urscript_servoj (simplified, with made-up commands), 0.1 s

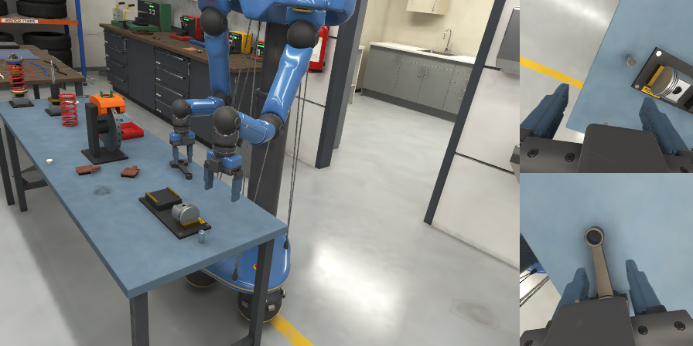R joints -9 -22 122 5 -98 -55, 301 -161 69, 3 10 -100, 90 -43 -2, 50. L joints 9 30 85 0 -115 -9, 592 293 203, 0 0 -100, 0 -100 0, 94. Torso joints 698. Base. Camera 1404 938 753, -76 -49 -42, -57 81 10
right: servoj([-0.1543, -0.3843, 2.1347, 0.0910, -1.7085, -0.9591])
right: rq_move(120)
left: servoj([0.1498, 0.5273, 1.4757, 0.0005, -2.0036, -0.1495])
left: rq_move(0)
set_torso([0.698])
set_base([0.000, 0.000, 0.0000])

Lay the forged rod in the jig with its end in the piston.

right: servoj([-0.1184, -0.4595, 2.1352, 0.0143, -1.6666, -0.9906])
left: servoj([0.1496, 0.5286, 1.4723, -0.0001, -2.0017, -0.1496])
set_base([0.000, 0.000, 0.0002])
